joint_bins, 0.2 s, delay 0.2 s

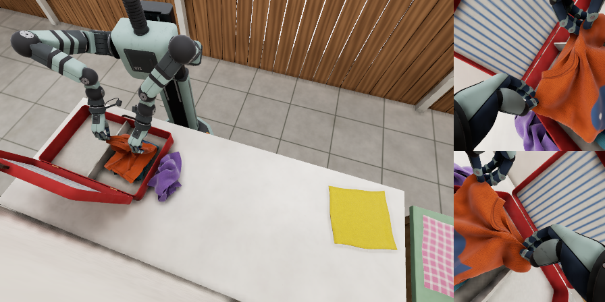R joints 126 28 57 133 61 27 5, 449 -109 163, 7 2 -100, 99 9 7, 0, tips 14 36 102, 19 49 105, 3 48 105, -10 43 102. L joints 136 14 38 122 26 19 -16, 482 55 163, 6 -3 -100, -92 38 -7, 0, tips 14 -37 102, 18 -49 105, 4 -48 104, -11 -44 102. Torso joints 726. Base. Camera 933 532 1082, -48 -9 -87, -17 99 0

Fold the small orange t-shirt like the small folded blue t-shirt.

127 128 128 127 127 128 127 0 128 128 128 128 128 128 128 128 128 128 128 128 127 129 128 128 128 128 127 0 128 128 128 128 128 128 128 128 128 128 128 128 130 128 128 128
